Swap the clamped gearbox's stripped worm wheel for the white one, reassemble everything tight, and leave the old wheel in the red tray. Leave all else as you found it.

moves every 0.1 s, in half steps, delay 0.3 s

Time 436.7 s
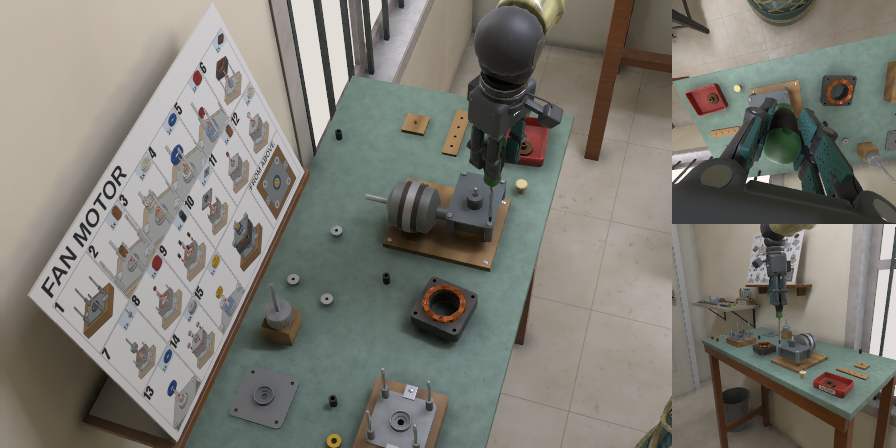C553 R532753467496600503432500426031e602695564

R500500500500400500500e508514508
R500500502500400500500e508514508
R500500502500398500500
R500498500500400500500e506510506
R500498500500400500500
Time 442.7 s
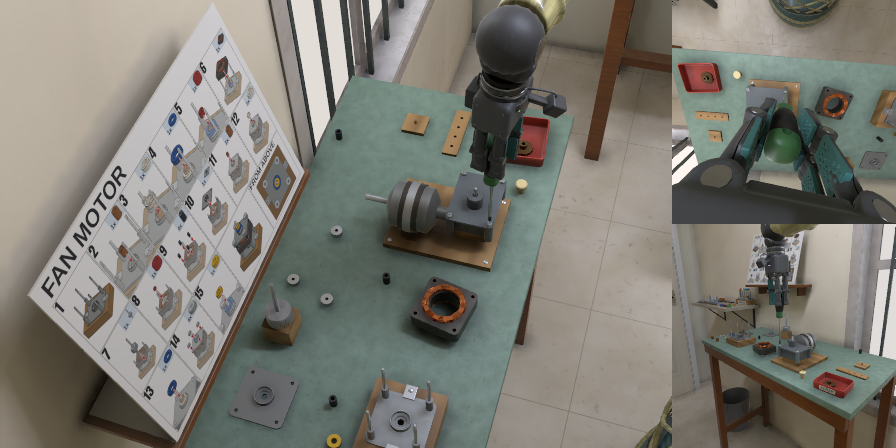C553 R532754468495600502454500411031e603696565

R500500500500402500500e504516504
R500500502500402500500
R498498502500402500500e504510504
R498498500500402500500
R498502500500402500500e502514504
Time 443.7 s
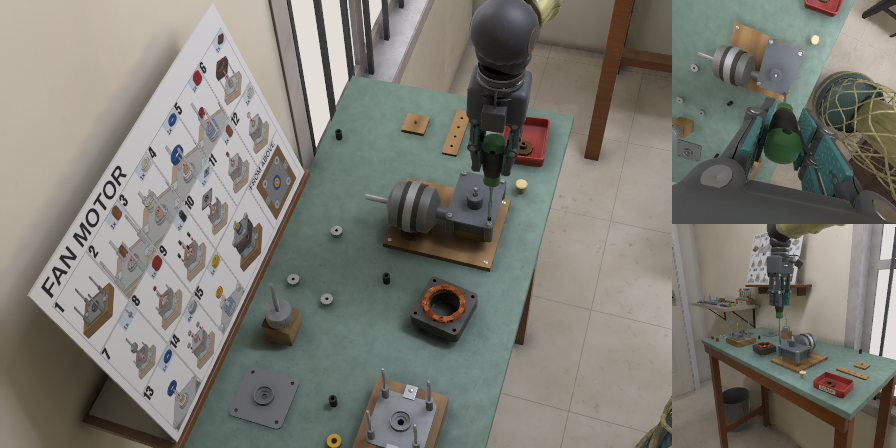C553 R532754468498600495598501479031e606702567

hold
hold
R500502500500508500500
R500504500502544500500e498500498
R502506498502580500500
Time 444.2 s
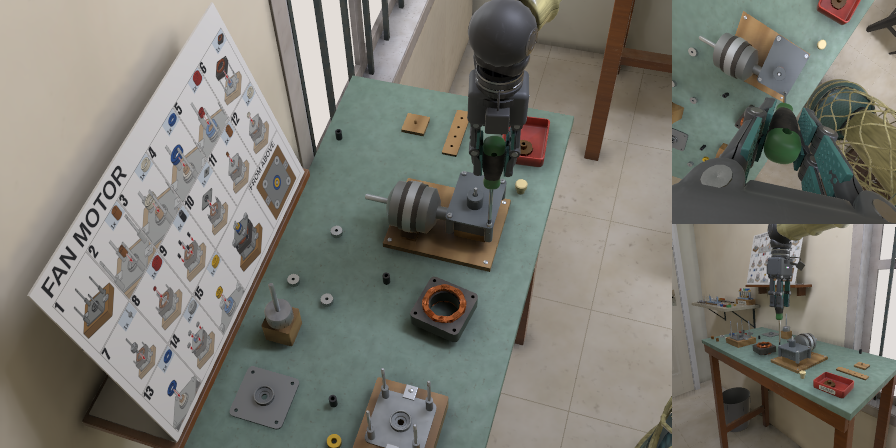C553 R532755468498600495599501487031e606703567

R502506498502598500500e500494500
R502506498500602500500
R500506498500602500500e496494496
R500506498502602500500e494494496
R500506498502602500500e492496494
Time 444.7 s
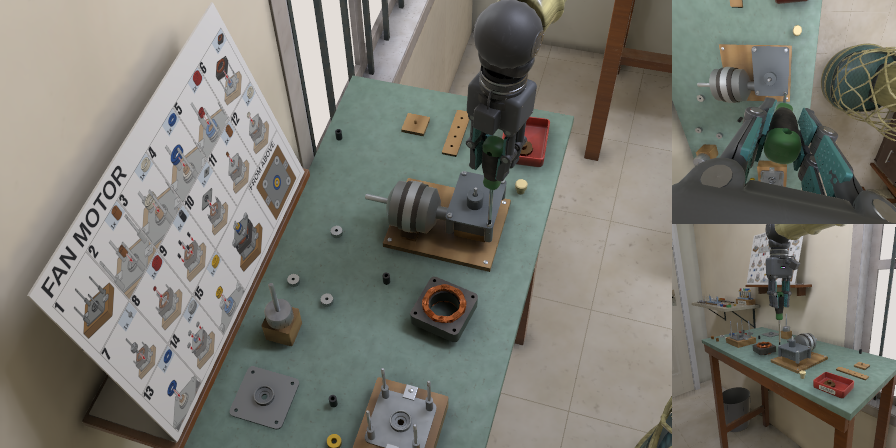C553 R532755468496600496575501434031e606702567

R500506498500602500500
R500506498500600500500e494492496
R500506498502602500500e490498495
R500506498502580500500
R500506498502540500500
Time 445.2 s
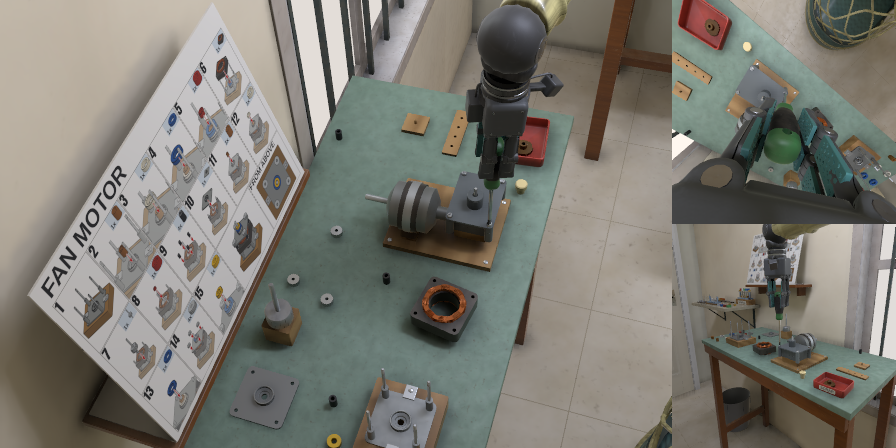C553 R532755468495600500491500400031e605699566

R500506500
hold
hold
R498506500500536500500e496502496
R498506498502570500500
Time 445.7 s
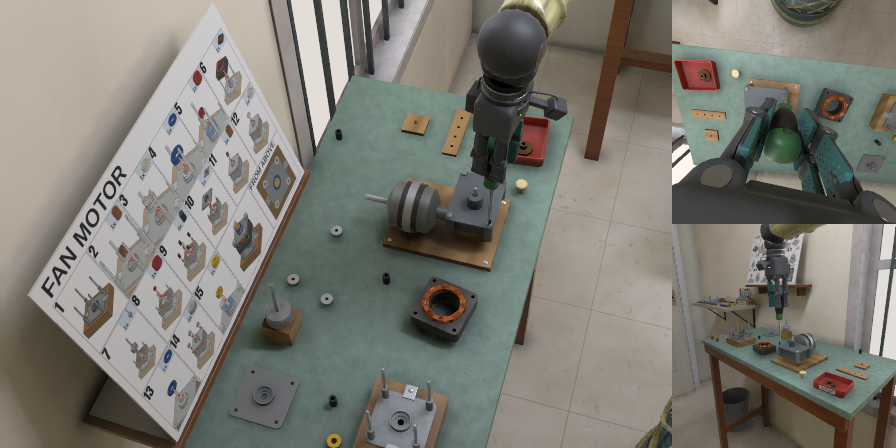C553 R532755467495600503449500414031e603698565

R498506498502584500500e490496493
R500506498500584500500
R500506500500586500500e494496494
R498506500500580500500e496500498
R498506500500552500500
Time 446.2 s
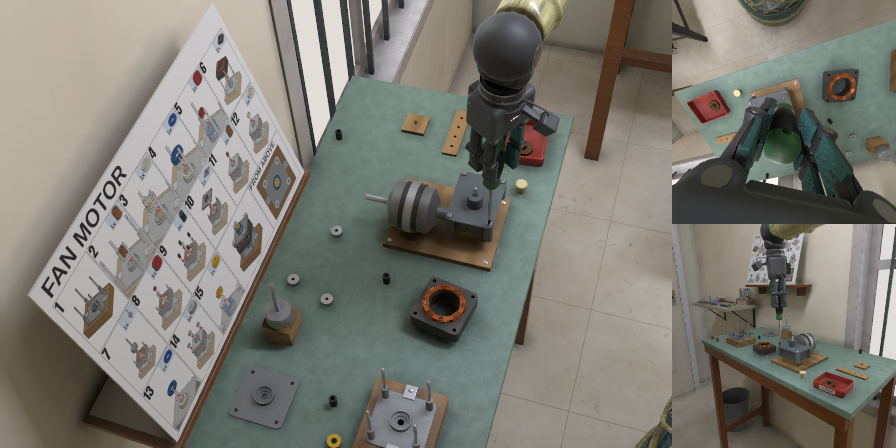C553 R532755467497600504415500447031e602697564

R500506498500522500500
R500506498
hold
R498504500
R500496500500506500500
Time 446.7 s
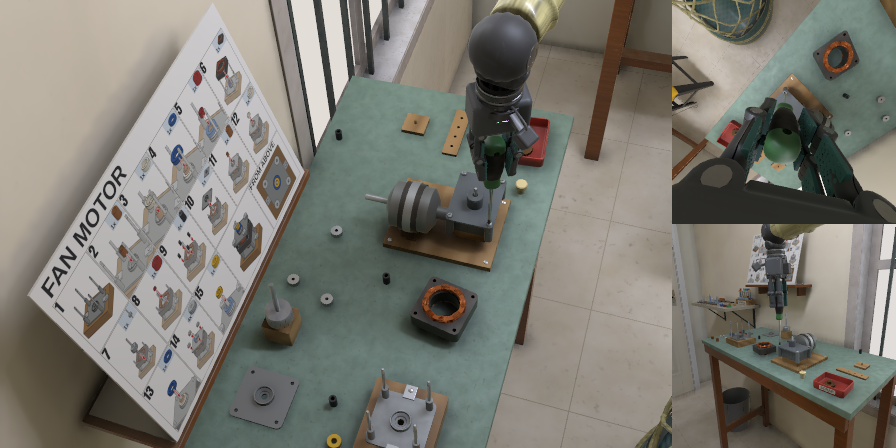C553 R532755467499600505401500487031e601696563

R500488500500500500500
R500486500502464500500e500498500
R502488498502422500500e504506506
R504498498500402500500e506510506
R502500500500398500500e508512508
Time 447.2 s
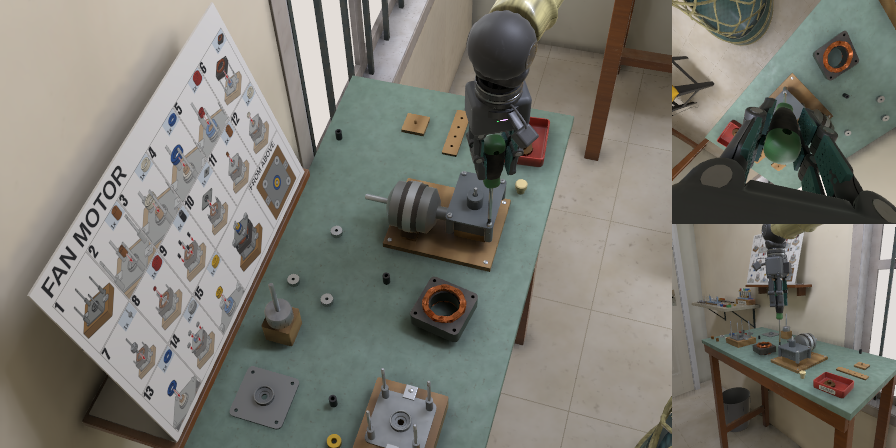C553 R532754468499600504401500484031e601695563

R500500502500398500500
R502500502500396500500e513510509
R502498500498400500500
R502500500500400500500e511514509
R500500502500402500500
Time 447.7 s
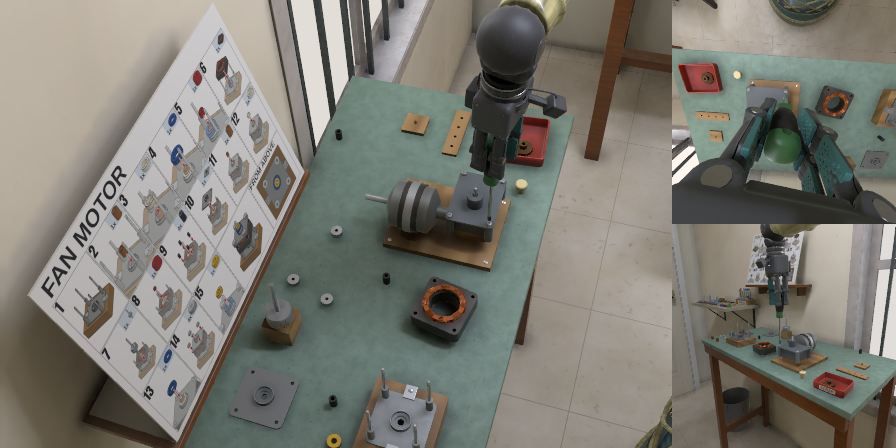C553 R532754468495600503453500412031e603697565

R498500502500404500500e506510504
R498498500500402500500e506512506
R500500500500402500500e502514502
R500500500500402500500
R498500500500402500500e502512504
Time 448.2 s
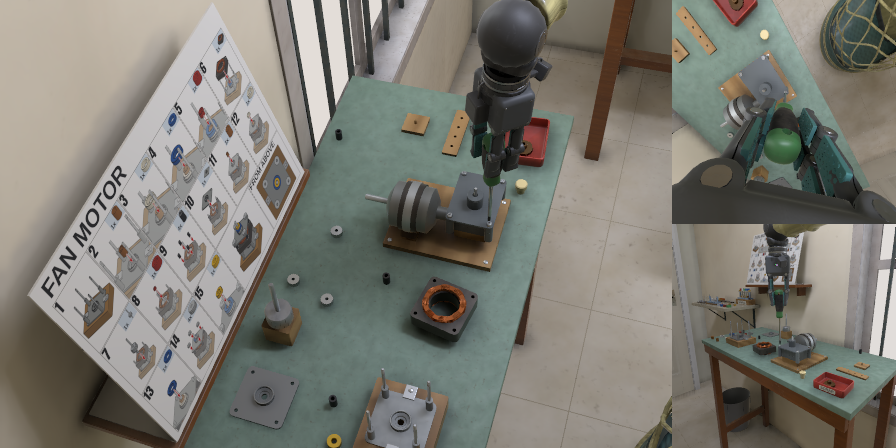C553 R532754468494600498543501410031e606700567

R498498500500402500500
R498502500500402500500e496512498
R498502500500402500500
R498508500500430500500e496512498
R500512498500470500500
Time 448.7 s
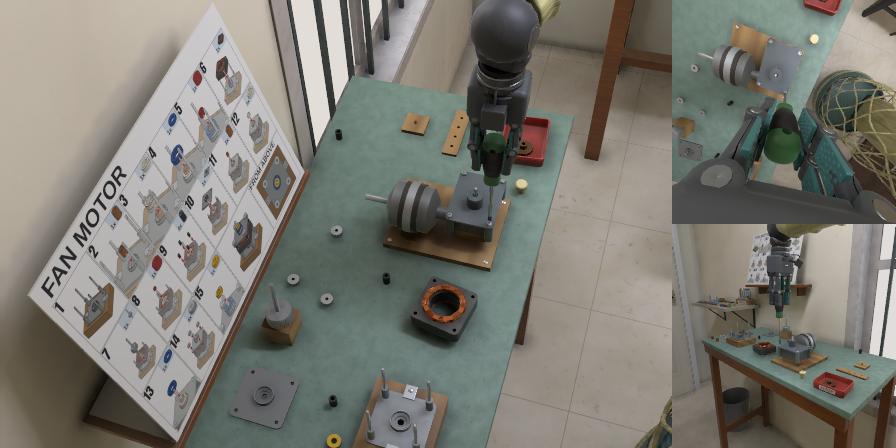C553 R532754468498600495598501480031e606702567

R500510498
R500504500
hold
hold
R500504500500532500500
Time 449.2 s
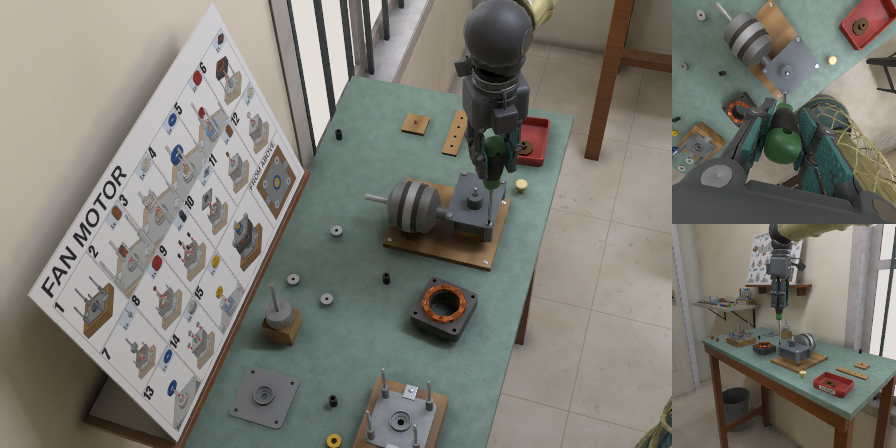C553 R532755468500600494598501521031e605705567

R502506500500562500500e504500502
R502506500502572500500
R502506500502572500500e504500504
R500506500500548500500
R500506500500522500500
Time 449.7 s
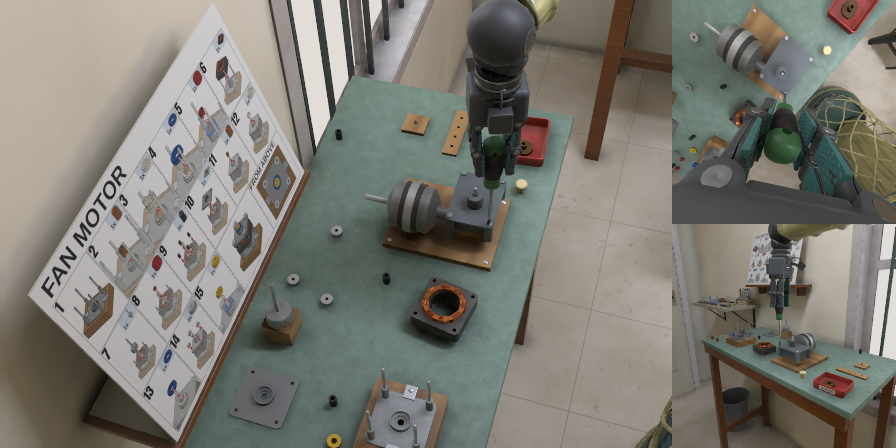C553 R532755468498600494600501494031e606704567

hold
hold
R498494498500500500500
R498482498500492500500
R496470492498486500500
R493470480496480500500
